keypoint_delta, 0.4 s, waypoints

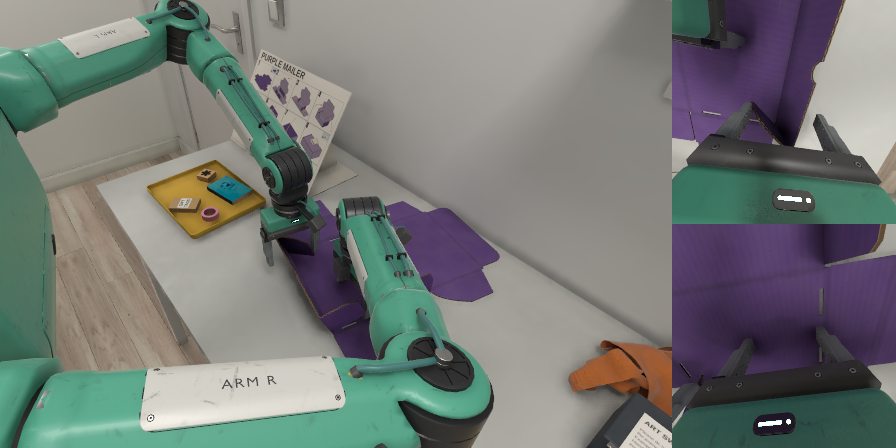R 53 645 523, 0 100 0, 47 0 -88, 92. L -80 605 603, -1 100 0, -88 -1 -47, 92. Base. Camera 660, 1 65 76, 100 -2 0

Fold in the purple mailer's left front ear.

R500511498496499504501500497 L501502500501499499501499499 B500500500
